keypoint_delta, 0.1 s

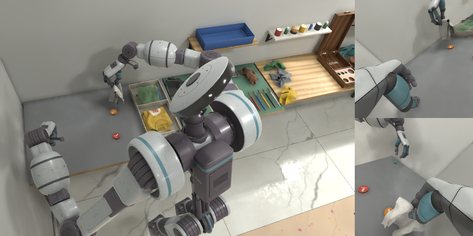R -241 1343 1270, -1 100 0, -93 -1 -38, 0, tips 22 44 154, 29 63 155, 5 58 153. L -505 1389 895, -1 100 8, 21 8 -97, 30, tips 21 -33 153, 30 -83 155, 6 -83 154. Base. Camera 1531, 8 78 61, 99 -10 0

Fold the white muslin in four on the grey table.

R522511518499500500499500500t504536484i500477489m501492496 L500500500501500496499499505t500500500i500501500m500500500 B500500500
